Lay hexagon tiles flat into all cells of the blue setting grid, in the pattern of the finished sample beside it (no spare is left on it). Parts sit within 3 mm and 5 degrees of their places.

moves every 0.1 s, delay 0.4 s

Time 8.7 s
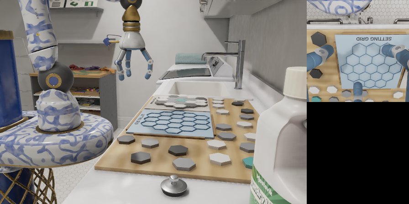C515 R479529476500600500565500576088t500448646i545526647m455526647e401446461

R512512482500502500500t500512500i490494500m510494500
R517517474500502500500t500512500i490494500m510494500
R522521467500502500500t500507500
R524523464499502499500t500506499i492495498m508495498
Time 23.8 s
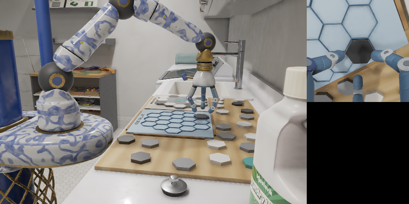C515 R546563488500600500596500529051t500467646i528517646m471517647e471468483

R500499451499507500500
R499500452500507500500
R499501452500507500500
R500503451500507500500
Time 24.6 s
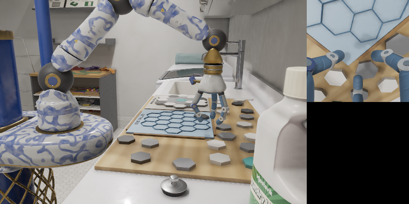C515 R545563448500600500600500508051t500467646i528517646m471517647e472467467

R500509484499504500500
R500505492
hold
hold
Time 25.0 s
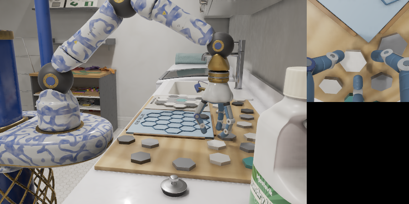C515 R544567432500600500600500498051t500467646i528517646m471517647e476470461

R500500501
hold
hold
R500504499
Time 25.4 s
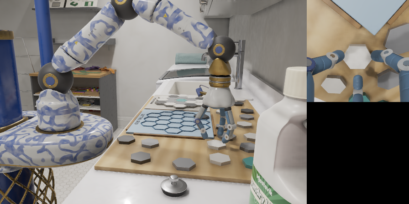C515 R544568429500600500600500496051t500467646i528517646m471517647e477471461

R500508498501501500500
R500510498
R500508499t500502500i498499500m502498500
R500506500t500504500i496498500m504497500
R500503500
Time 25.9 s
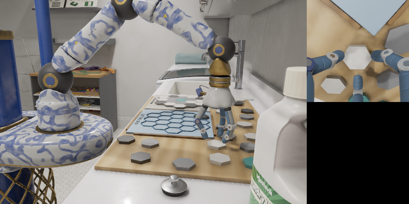C515 R544569429500600500600500496051t500467646i528517646m471517647e478472460

Rt500501500i499499500m501500500
Rt500505499i493496498m507496498
hold
R500500500t500506499m508496498
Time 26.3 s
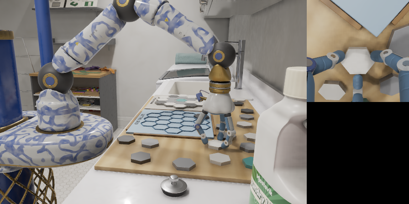C515 R544572429500600500600500495046t500469646i527516646m473515647e478472460

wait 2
Rm506496498
hold
Rt500506498i493496498m507495498
hold
Ri493496498m507496498
R499501500t500504499i492496497m508496497
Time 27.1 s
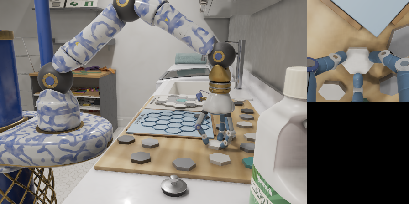C515 R544572429500600500600500495041t500471646i524514646m476514646e478472460

Ri491495497m509495497
R499500500t500505498i490494496m510495496
R500498500t500506498i488494496m511494496
R500496500t500507498i487493495m513494495
R500493501t500508497i486493494m514493494
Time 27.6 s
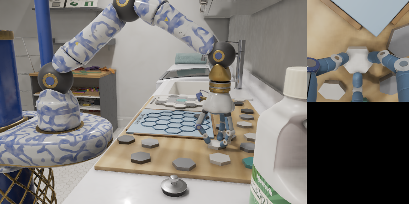C515 R544572429500600500600500496037t500474645i524513646m477513646e478472460

R499488507500497500500
R499484514500494500500t500510496i484492493m516492493
R499485527500492500500t500511496i483491492m517491492
R498489540500491500500
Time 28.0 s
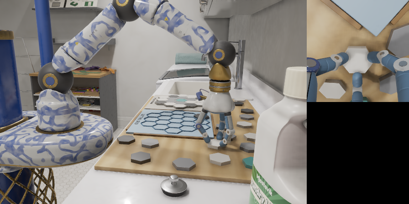C515 R544570429500600500600500495037t500474646i524513646m477512646e478472460

R498495550500490500500t500513495i481490491m519490491
R498498555500490500500t500514494i480489490m520490490
R497500557500490501500t500515494i479489489m521489489
R497500557500490500500i478488489m522488489
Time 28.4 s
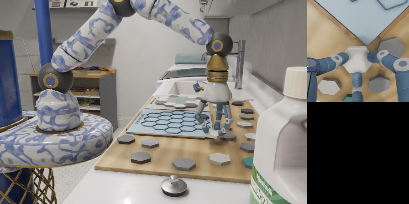C515 R544565440500600500600500507037t500474646i523513646m477512646e474467465

R498500553500490500500t500516493i477488488m523488488
R498500545500491500500t500517492i476487487m524487487
R499503532501492500500t500518492i475487486m525487486
R499505519501494500500t500519491i474486485m526486485
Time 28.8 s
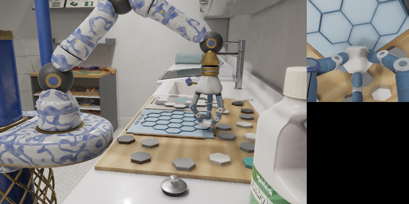C515 R543564465500600500598500522037t500474646i523513646m477512646e470465474

R499503509
hold
hold
hold
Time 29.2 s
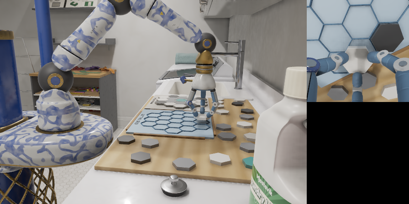C515 R543566479500600500594500533037t500474646i523513646m477512646e470466478

R501502499500499500500
R502504499
R501506500
R500507500
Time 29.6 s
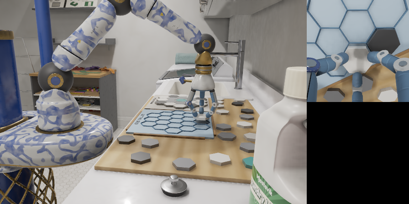C515 R543566480500600500594500534037t500474645i523513646m477512646e470466479

R500505500
R500503499t500518492i474486486m526486486
Rt500513495i481490491m519490491
Rt500502499i494498497m506498497
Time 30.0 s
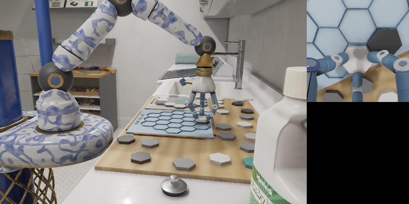C515 R543568480500600500594500535037t500474645i523513646m477512646e471467479

Rt500494501i504503500m496504500
Rt500492501i506504500m494505500
Rt500492501i506505501m493505501
Rt500497501i503502501m496502501
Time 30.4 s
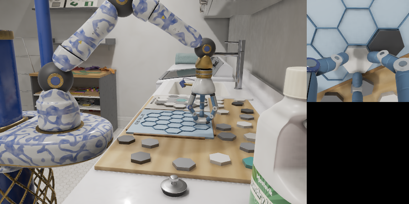C515 R543569480500600500594500535037t500474646i523513646m477512646e471467479

hold
hold
Rm501500500
hold
